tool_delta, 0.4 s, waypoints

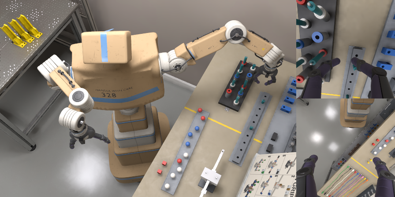R -330 1108 426, 0 100 0, 99 0 12, 126, tips 0 -74 146, 0 74 147. L 506 1404 864, 0 100 1, 94 0 -33, 25, tips 0 21 146, 0 -20 146. Base. Camera 2365, -7 87 49, 100 8 0

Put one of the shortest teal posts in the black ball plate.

R500500500500500500500 L430536536499500496501t500500500i500500500 B500500500
